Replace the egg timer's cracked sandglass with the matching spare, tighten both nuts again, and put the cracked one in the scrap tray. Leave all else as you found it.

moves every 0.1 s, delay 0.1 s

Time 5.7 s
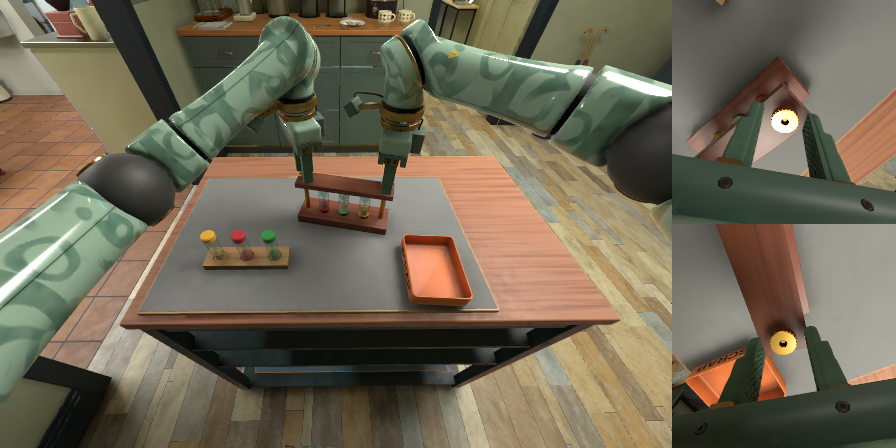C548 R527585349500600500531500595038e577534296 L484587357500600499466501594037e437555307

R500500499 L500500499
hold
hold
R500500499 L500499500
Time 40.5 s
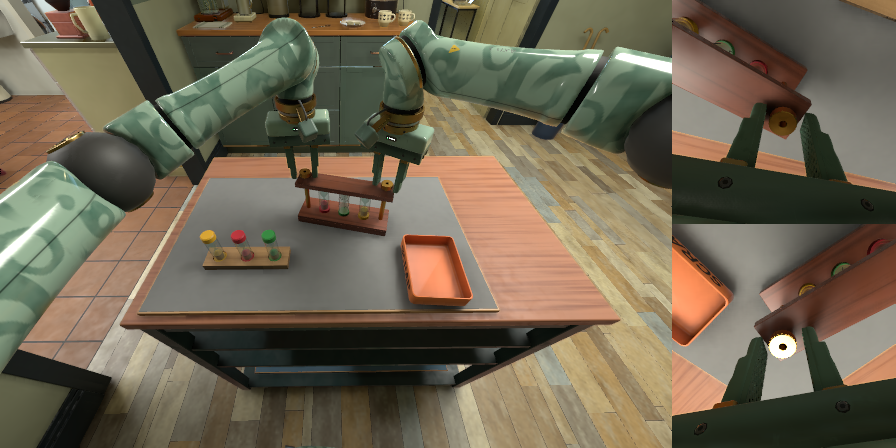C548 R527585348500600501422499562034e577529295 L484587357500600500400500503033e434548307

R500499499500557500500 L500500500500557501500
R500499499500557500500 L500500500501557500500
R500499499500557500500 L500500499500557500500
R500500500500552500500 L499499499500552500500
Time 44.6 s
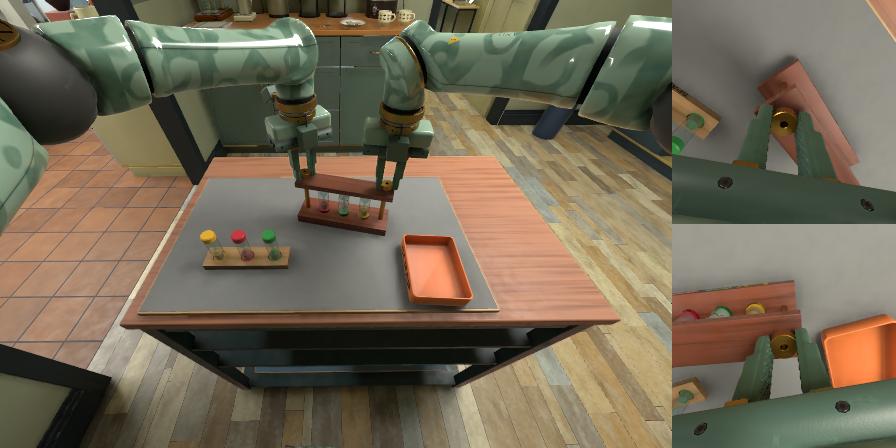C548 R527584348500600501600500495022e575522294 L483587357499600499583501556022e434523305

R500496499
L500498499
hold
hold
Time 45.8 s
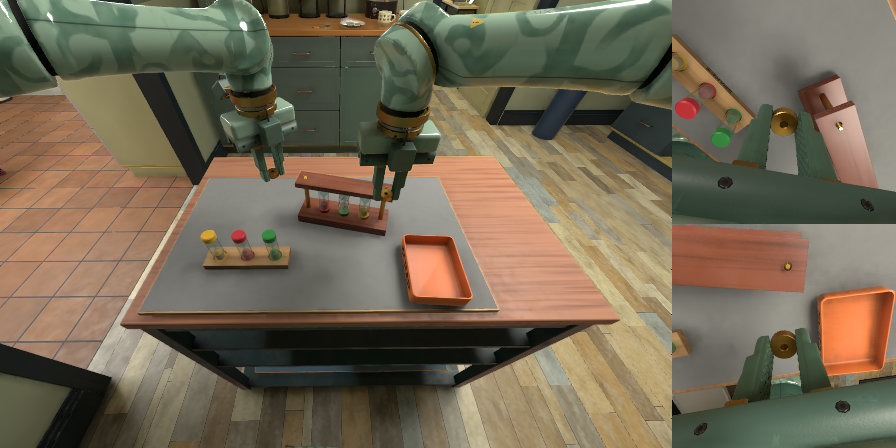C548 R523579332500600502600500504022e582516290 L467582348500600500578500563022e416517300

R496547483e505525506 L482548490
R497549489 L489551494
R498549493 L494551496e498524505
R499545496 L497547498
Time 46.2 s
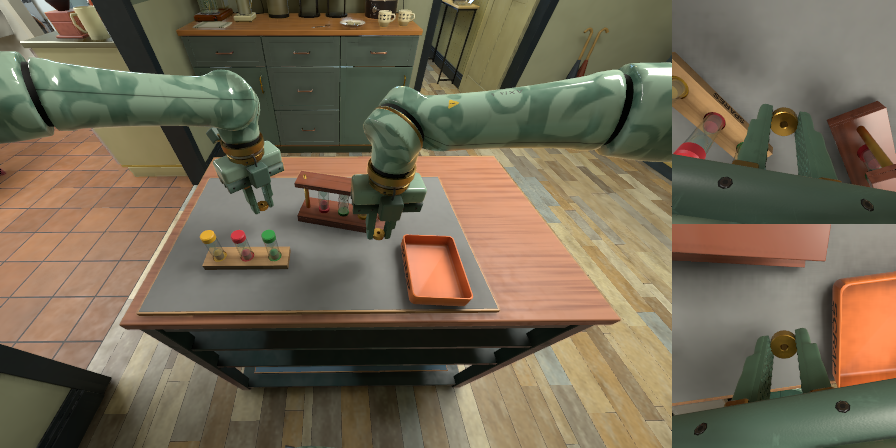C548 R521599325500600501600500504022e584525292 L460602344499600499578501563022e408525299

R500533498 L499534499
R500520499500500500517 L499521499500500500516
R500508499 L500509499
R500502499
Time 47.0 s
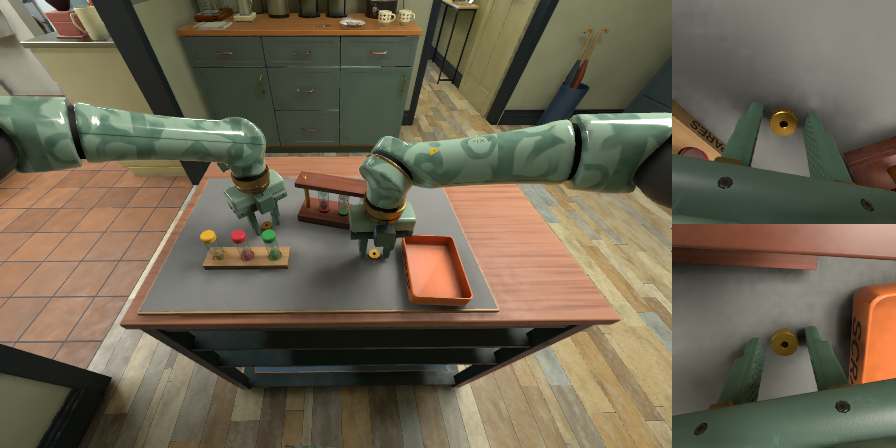C548 R521612325500600501600500504039e583534294 L460615344499600499578501563038e408533301

R500465501500503500500 L500468499
R500455502500507500525 L500458499
R499450506500516500500 L500453499
R498452511500525500500 L500454499
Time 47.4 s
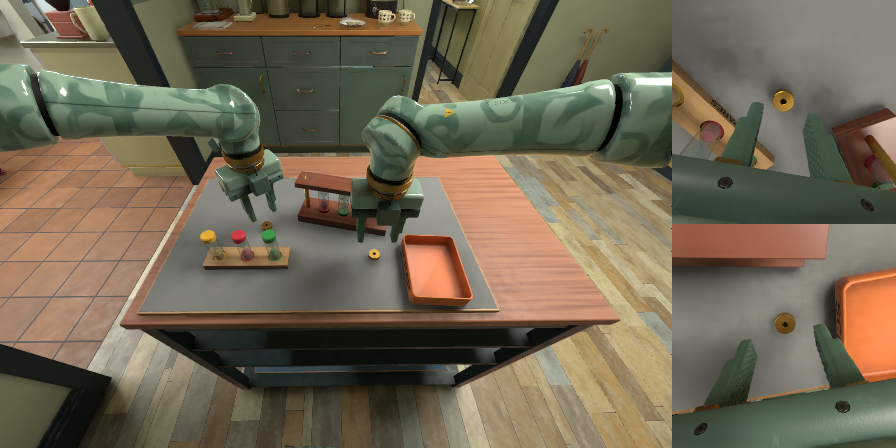C548 R521596326500600501600500497064e584527293 L460601344500600499578501563038e407527299

R497460517500536500500 L500463500
R496471521500543500500 L500476499500500500500
R495483523500548500500 L500488499
R495490524500550500500
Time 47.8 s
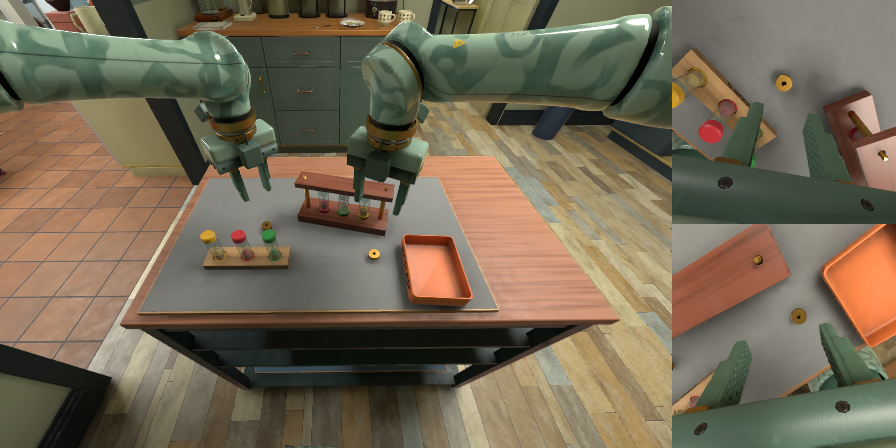C548 R520581333500600501584501446064e580519292 L460587344500600499578501563038e407519297

R495497524500550500500 L500499500
R495500523500550500500
R495502523500550500500
R496502522501547500500
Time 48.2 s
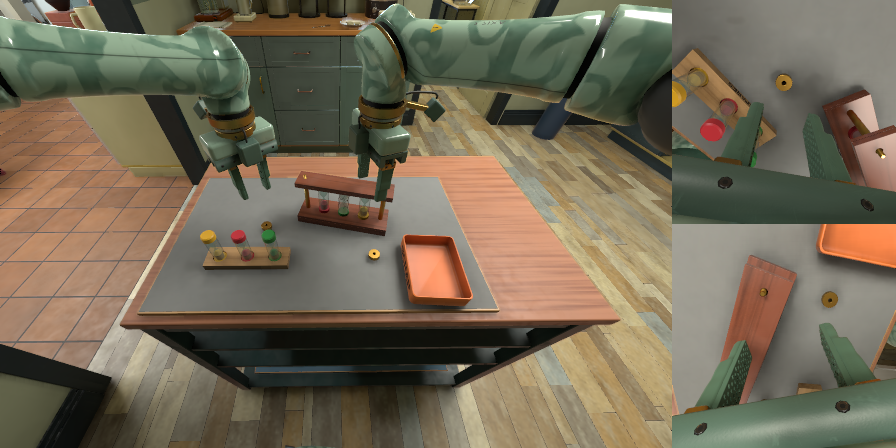C548 R518580343500600500525500403064e572521294 L460587344500600499578501563038e407519297

R497505517501537500500
R498506512501526500500
R499504506501513500500
hold
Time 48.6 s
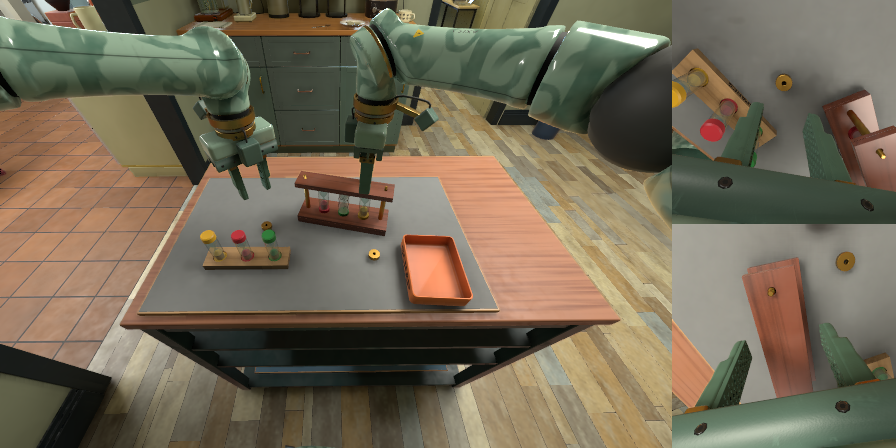C548 R516582350500600500477500403064e565524296 L460587344500600499578501563038e407519297

hold
R500499499500500500500
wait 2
R500507500
R500514500
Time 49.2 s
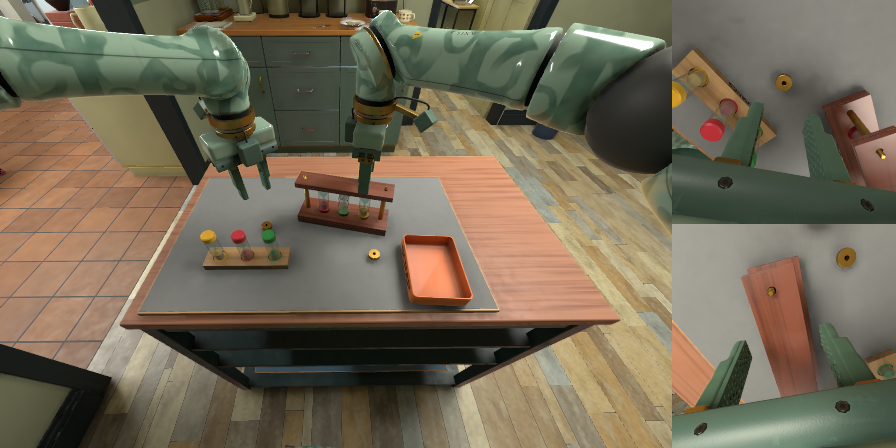C548 R516582350500600501476500403064e565525296 L460587344500600499578501563038e407519297

R500518500
R500517500
R500511499
hold
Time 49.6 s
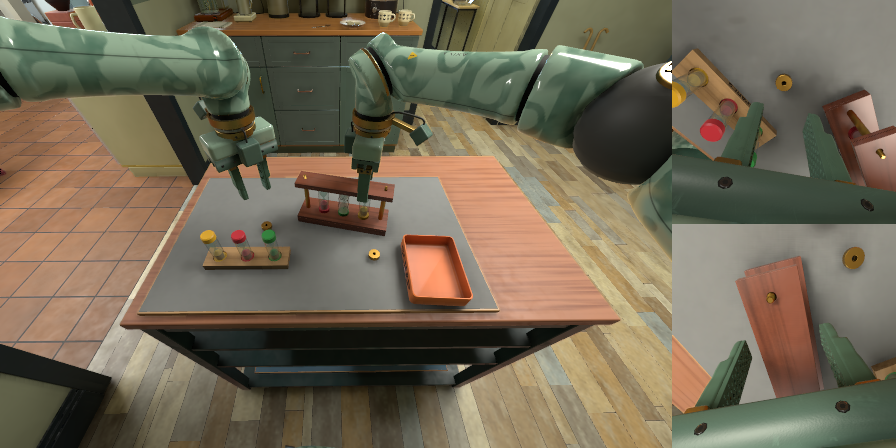C548 R516589351500600501476500403064e565528297 L460587344500600499578501563038e407519297

hold
R500499499501500500477
hold
R500499499500500500500
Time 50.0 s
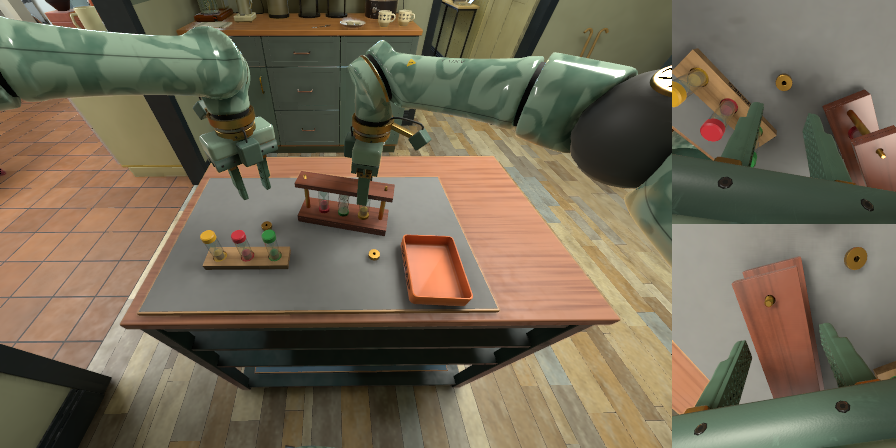C548 R516590351500600501476501403064e565529297 L460587344500600499578501563038e407519297

hold
R500498500
R500493500500500500495
R500487499
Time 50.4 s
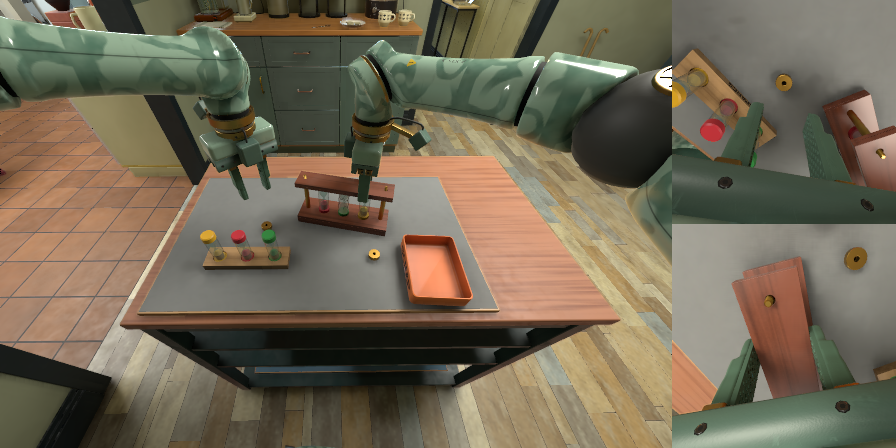C548 R516590350500600501476501403045e565529297 L460587344500600499578501563038e407519297

R502481499
R507479499
R523482501
R540486502 L501498499
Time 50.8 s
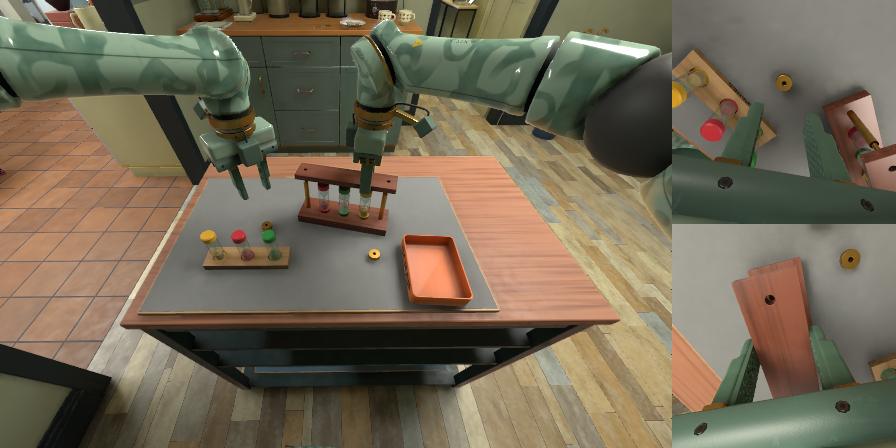C548 R518584350500600501476501403045e566525296 L460587344500600499578501563038e407519297

R551492502 L506493500
R556495501 L513488501500499500500
R556498501 L526487504
R556498502 L538490507500498500500
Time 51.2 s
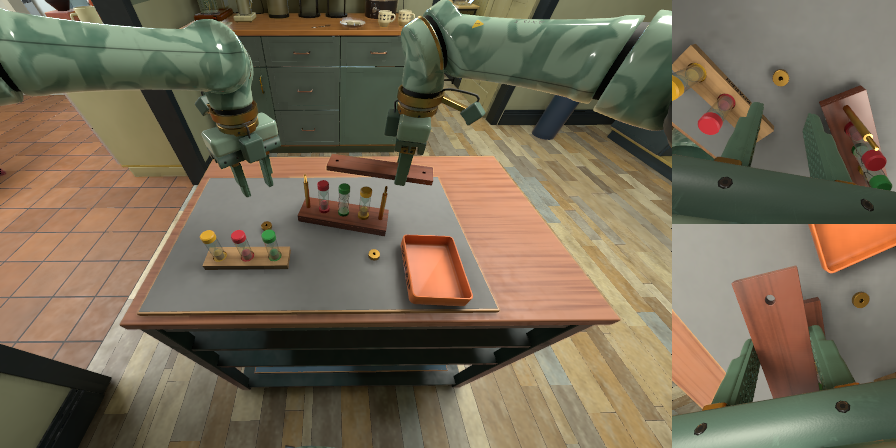C548 R534580351500600501476501403045e580522293 L461585344500600499577501563038e409518297

R556499503 L546494508500497500500
R557499503 L549497508
R555499502 L548499508501498500500
R555499502 L548500508501497500500
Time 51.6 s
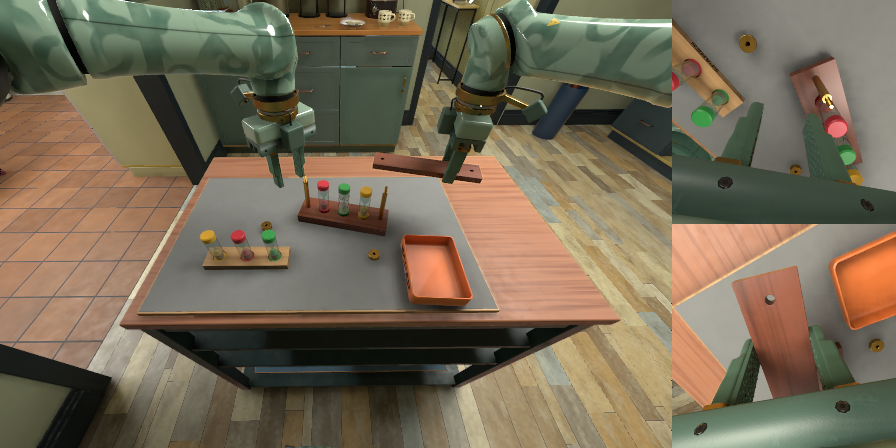C548 R557580352499600501476501403045e594522287 L477582347499600499575501566038e425516302

R555499502 L548504508
R554499502 L545507508501498500500
R544499501 L532511505e533518504
R530499501 L518511503500499499500
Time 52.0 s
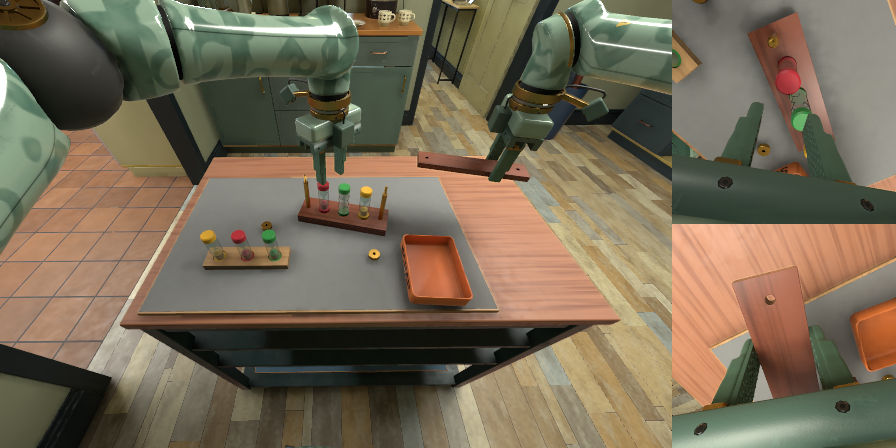C548 R584579353499600501476501403045e602523283 L500583351499600499573501568038e446520305

R515499500 L507508501500499499500
hold
hold
hold
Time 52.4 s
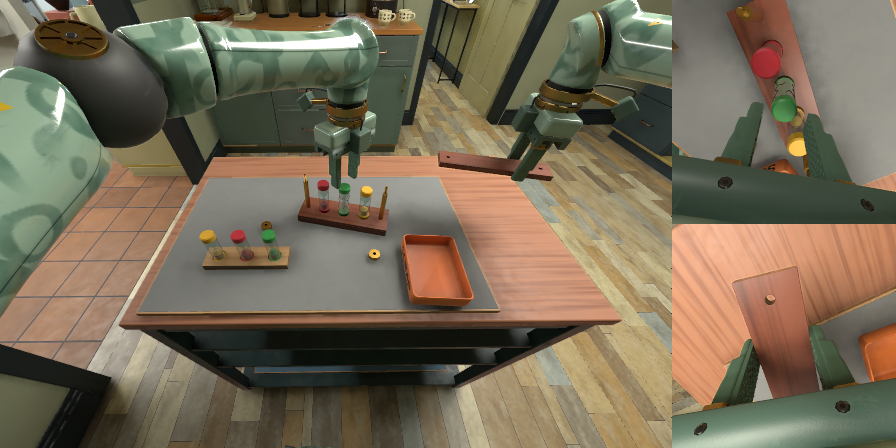C548 R592579353500600501476501403045e604523281 L505586352499600499572501569038e451524305

hold
hold
R499499500
hold
hold
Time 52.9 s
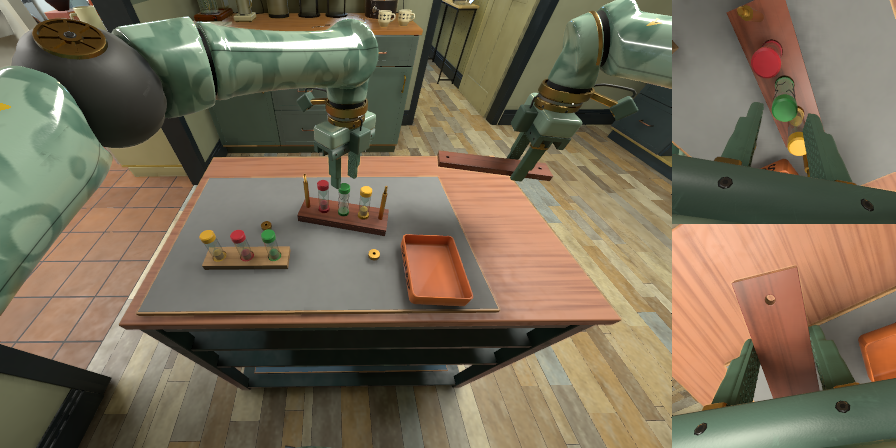C548 R592579354500600501476501403045e604523282 L505586352499600499572501569038e450524305

hold
L500507500
L500516500
L500521500
L500519500
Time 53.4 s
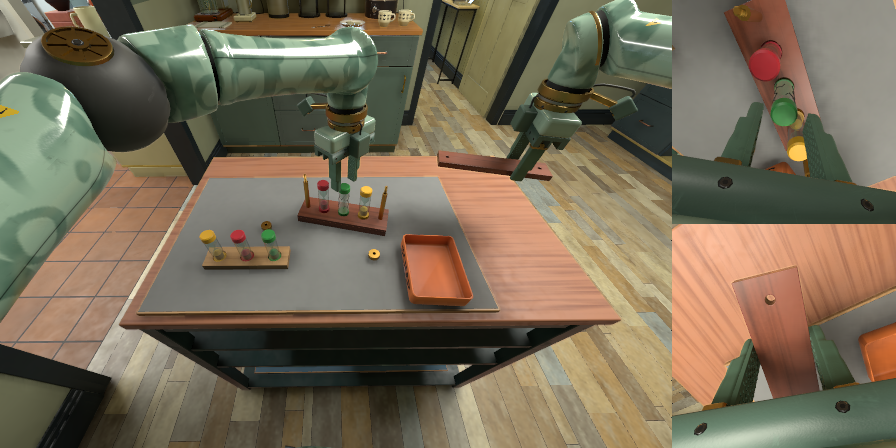C548 R592579354500600501476501403045e604523282 L505590352500600499572501569038e450526305

L500511499
hold
hold
L500499500500500500485
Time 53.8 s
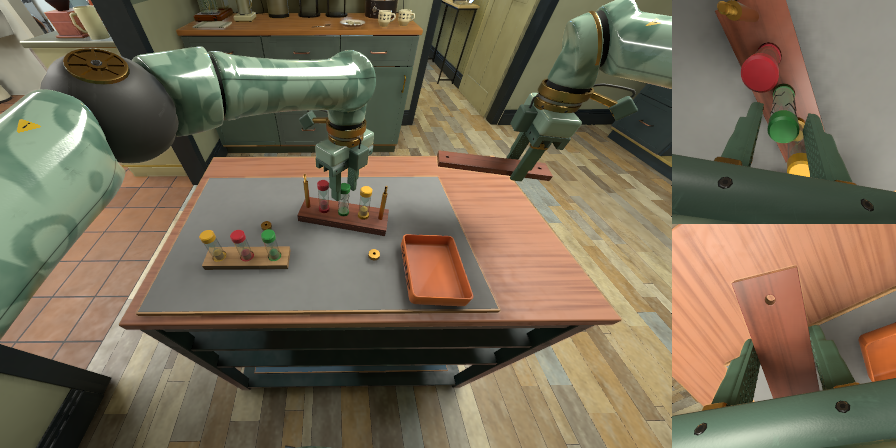C548 R592579354500600501476501403045e604523282 L505595352499600499572501569038e450529306

hold
hold
hold
L500498499
L500492499
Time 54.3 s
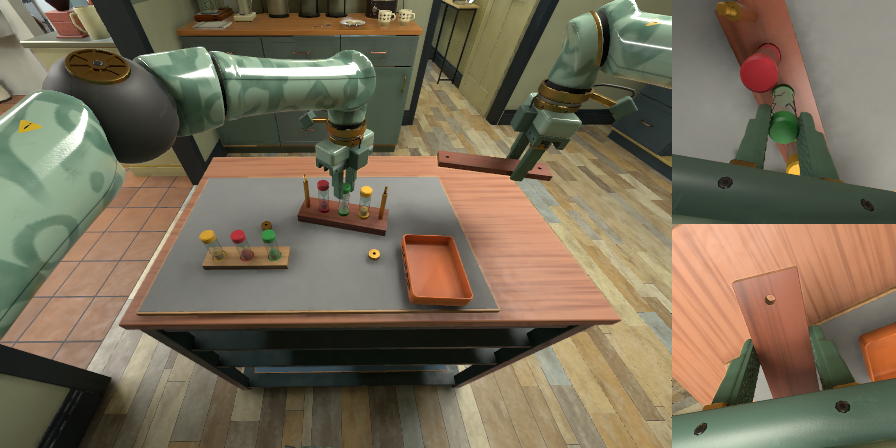C548 R592579354500600501476501403045e604523282 L505595352499600499572501569024e451529306

L500483499
L499468499
L500456498
L502452497
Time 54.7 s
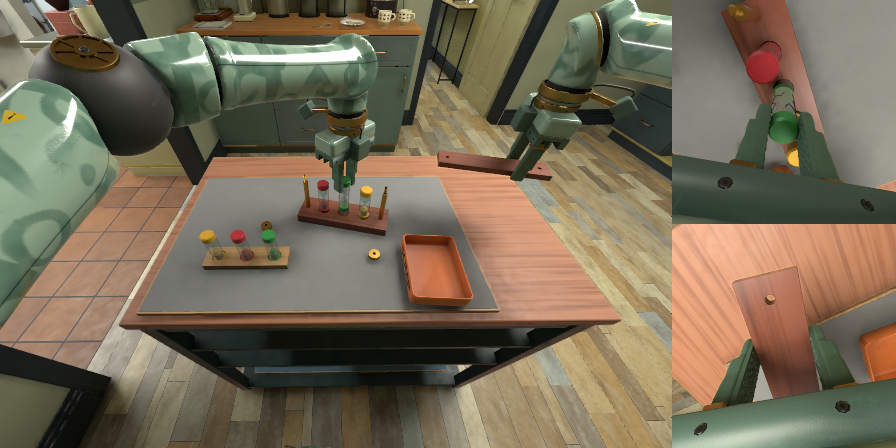C548 R592579354500600501476501403045e604523282 L505588352499600499572501569024e450525305

L507457493e506484494
L518469483
L530480472
L539489465
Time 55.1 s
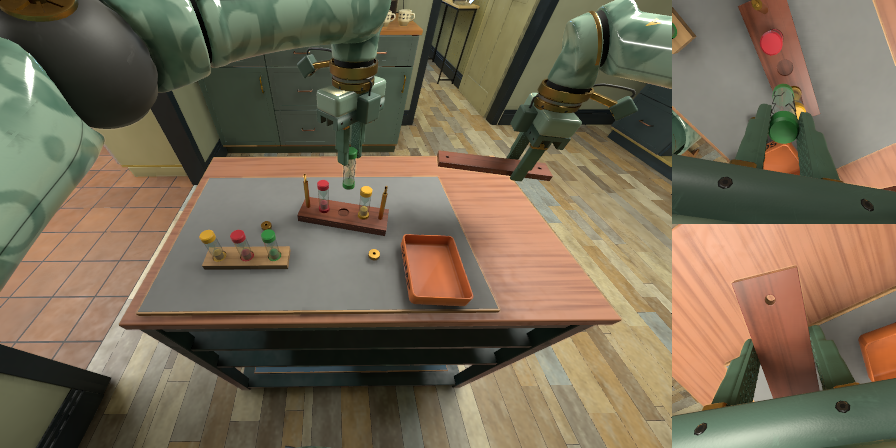C548 R592579354500600501476501403045e604523282 L508571349500600499572501569024e453518303

L541495463
L541499463
L540500463
L541503462
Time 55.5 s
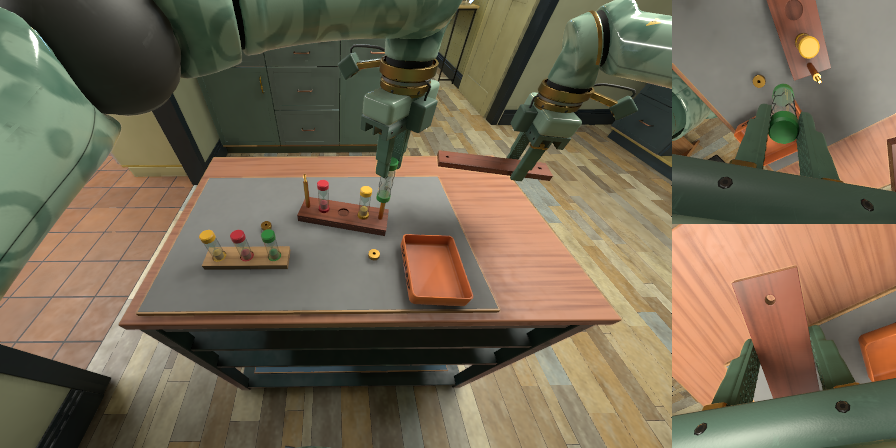C548 R592579354500600501476501403045e604523282 L525568334499600499572501569024e462514299

L540508463
L536520468
L530532474
L521543481
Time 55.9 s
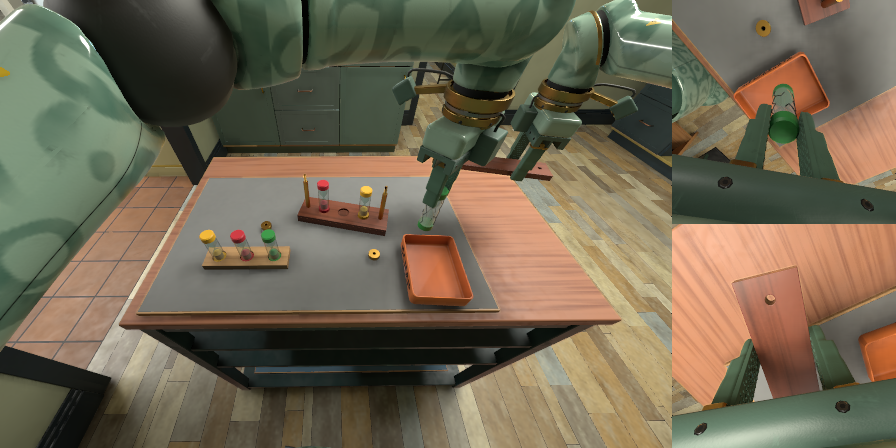C548 R592579354500600501476501403045e604523282 L541572320499600499572501569024e474515295

L513547488
L506541494
L502528497
L500514499
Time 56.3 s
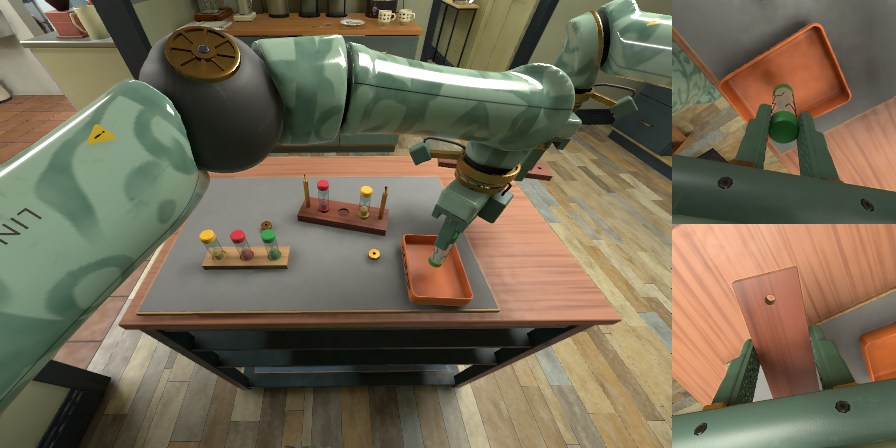C548 R592579354500600501476501403045e604523282 L548590314499600499572501569024e479524295

hold
hold
hold
L500504499
L500507499
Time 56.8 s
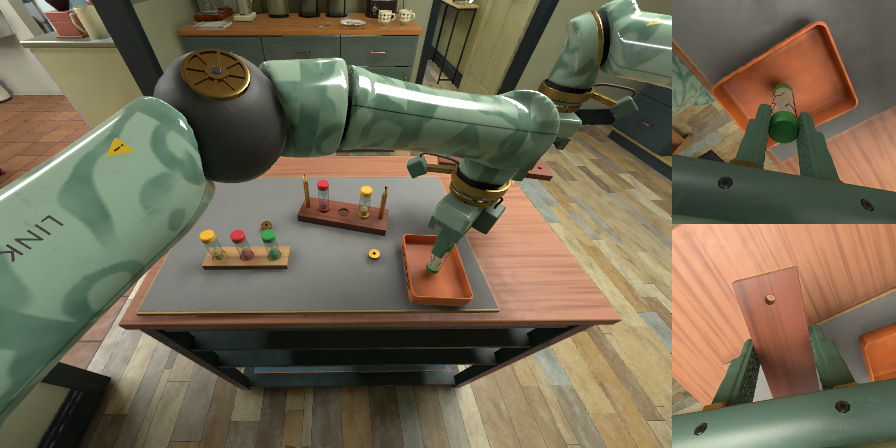C548 R592579354500600501476501403045e604523282 L548594314499600499572501569024e479526295

L500508499
L500506500501500500515
L500504500
hold
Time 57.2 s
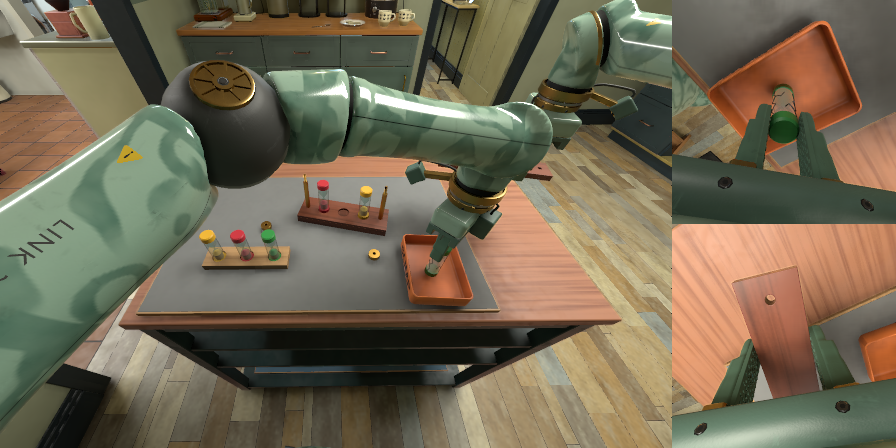C548 R592579354500600501476501403045e604523282 L548597314499600500572501569027e480528295

hold
L499497499
L499489499
L498480499
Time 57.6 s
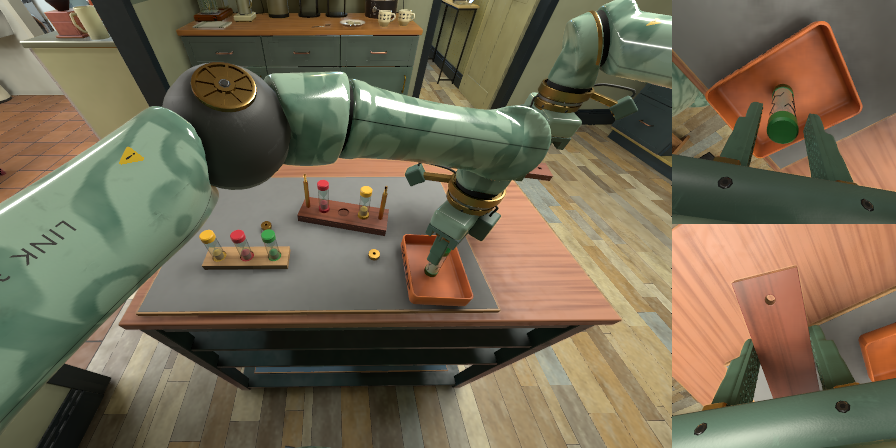C548 R592579354500600501476501403045e604523282 L548598314499600500572501569039e480528295

L488477500e488481502
L475480502e476478507
L461486504
L451492505
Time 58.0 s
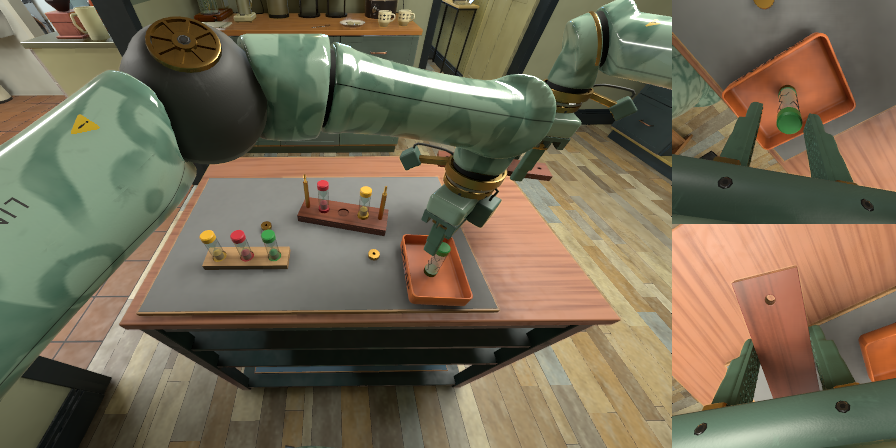C548 R592579354500600501476501403045e604523282 L543590315499600500572500569039e474521297

L445496505
L444499504
L443500505
L444500505
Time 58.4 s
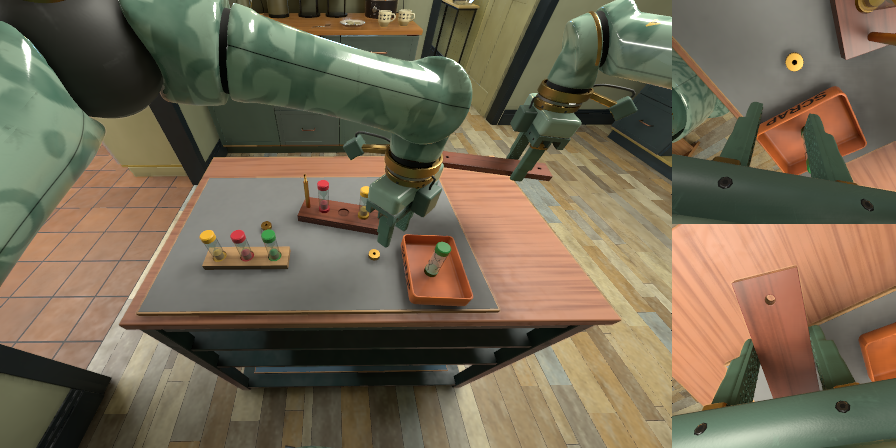C548 R592579354500600501476501403045e604523282 L522588317500600500572500569039e453515302

L444499505
L445499505
L444500505
L443501505
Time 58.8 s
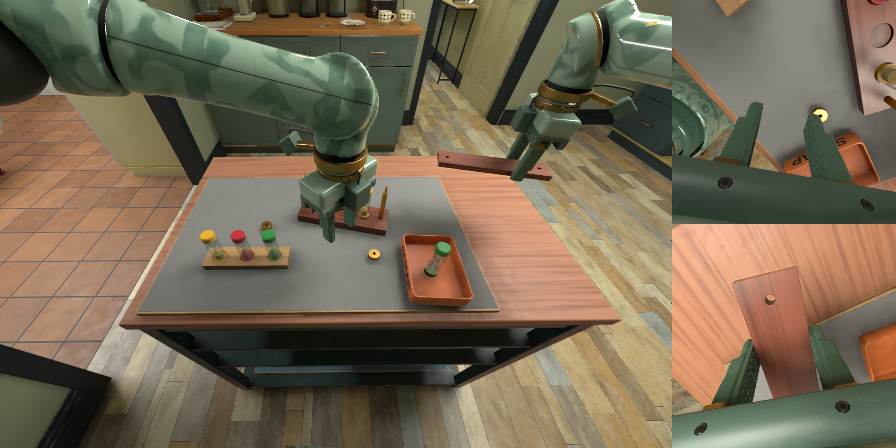C548 R592579354500600501476501403045e604523282 L502587319500600500572500569039e431513302

L443501505
L446503505
L458505504
L471507503
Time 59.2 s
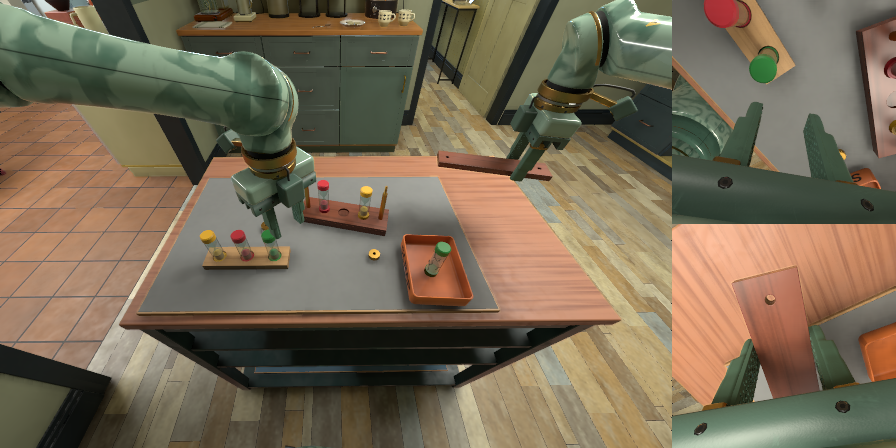C548 R592579354500600501476501403045e604523282 L476588321500600500572500569039e410515297

L485505501
L494502500
hold
hold
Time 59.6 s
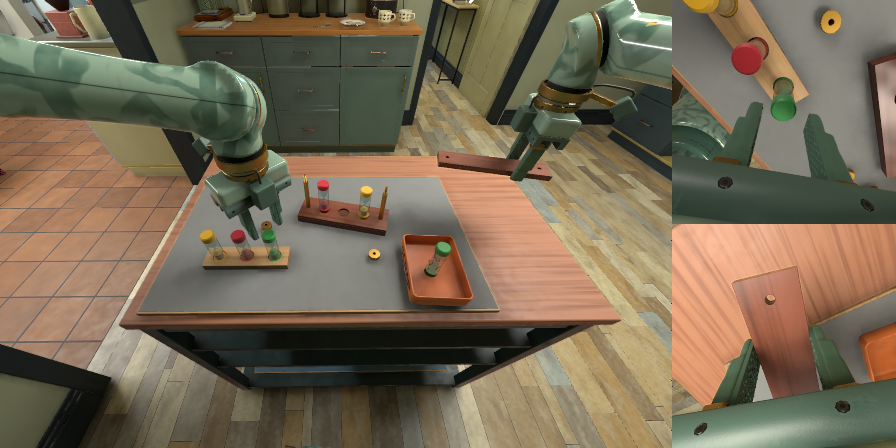C548 R592579354500600501476501403045e604523282 L468590322500600500572500569039e404517294

L500508499
L500516499
L500520499
L500519499
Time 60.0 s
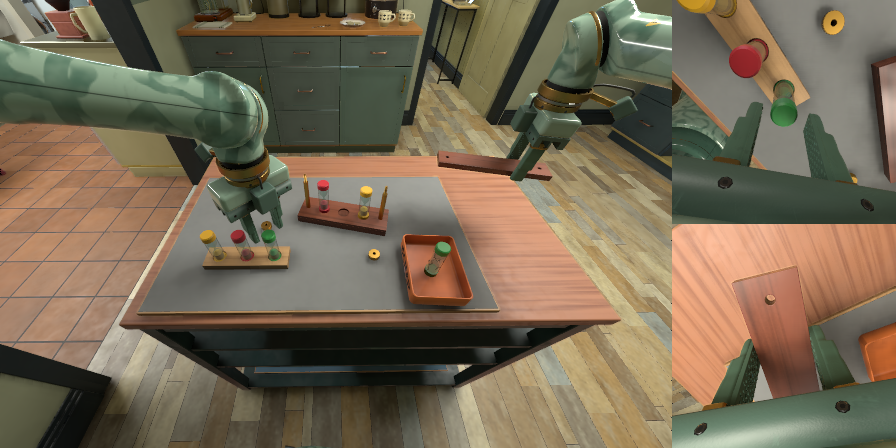C548 R592579354500600501476501403045e604523282 L468593322500600500572501569039e404519295

L500512499
hold
L500499500500500500500
L500499500500500500483
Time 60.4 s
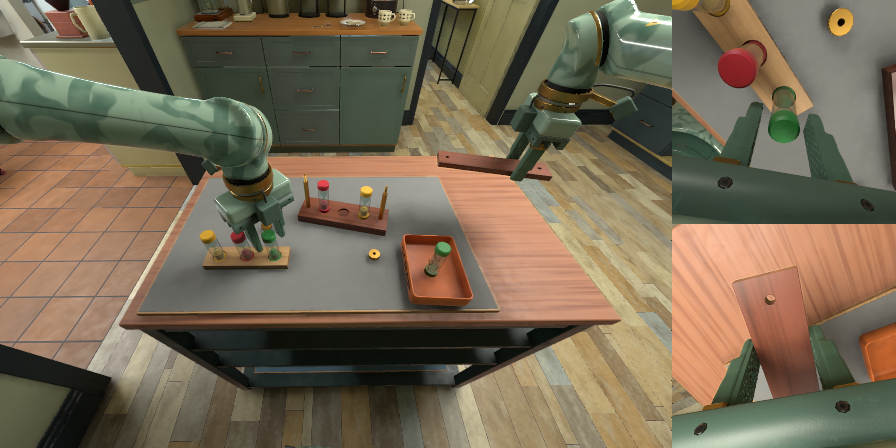C548 R592579354500600501476501403045e604523282 L468599322499600499572501569039e404522296

hold
hold
L500499499
L500498499
L500494499
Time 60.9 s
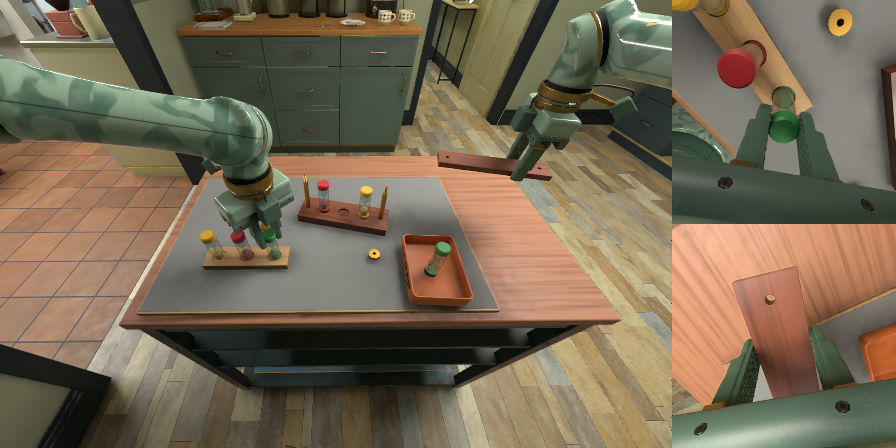C548 R592579354500600501476501403045e604523282 L468599322499600499572501569024e405522296

L500488500
L503482501
L507480505
L518482514
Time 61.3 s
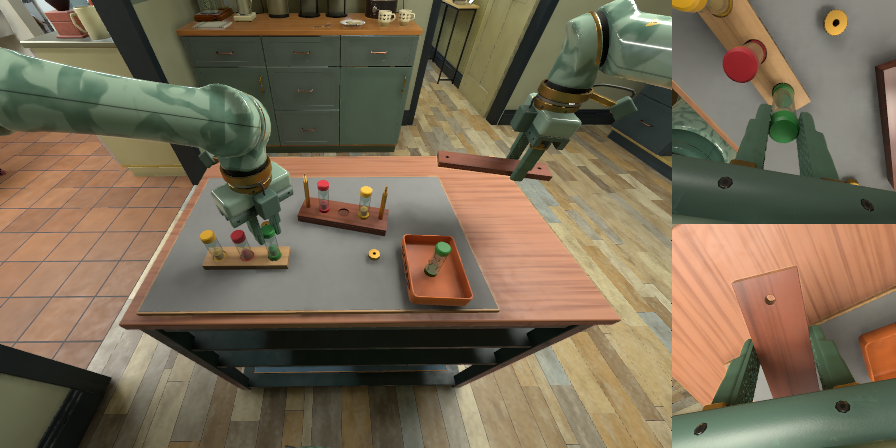C548 R592579354500600501476501403045e604523282 L469594322499600499572501569024e405519296

L529487523
L536492529
L538496531
L539498532
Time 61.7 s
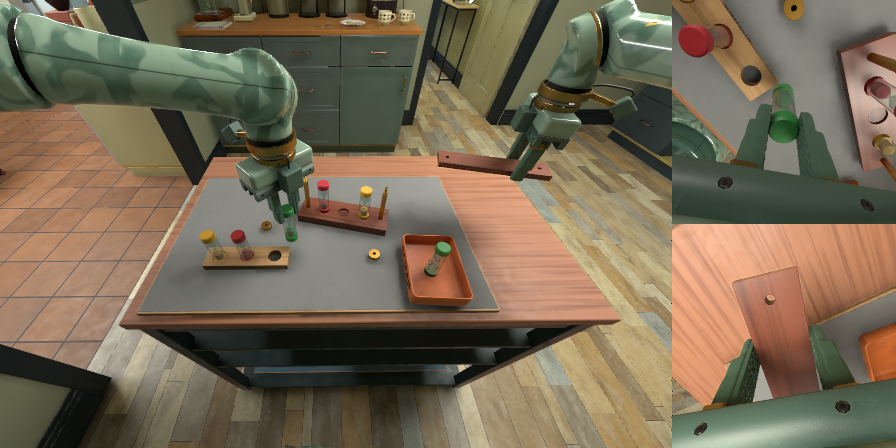C548 R592579354500600501476501403045e604523282 L479589331499600499572501569024e416517300

L539499532
L539499531
L537500530
L529500523
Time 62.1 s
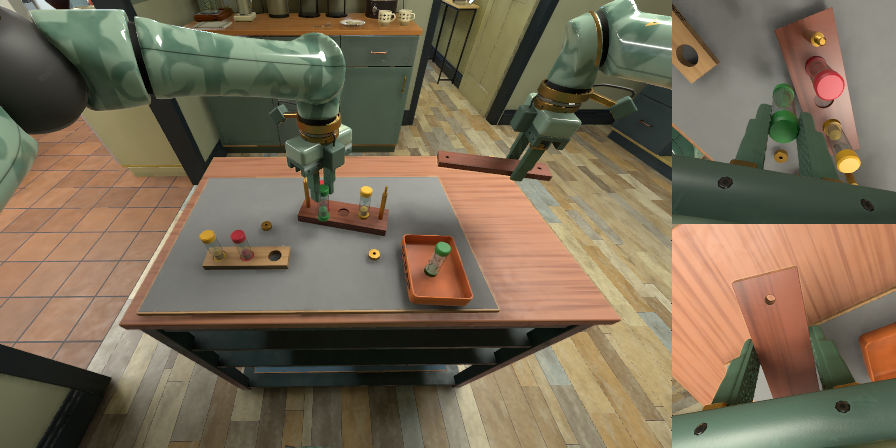C548 R592579354500600501476501403045e604523282 L496588344499600499572502569024e437521305

L520500516
L510500508
L503500503
hold
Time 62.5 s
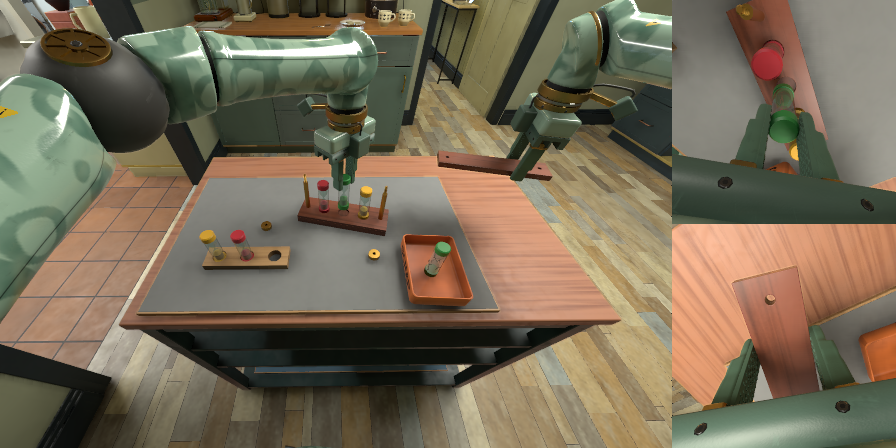C548 R592579354500600501476501403045e604523282 L504588351499600499572501569024e450526305

hold
L500505500
L500511500
L500513500
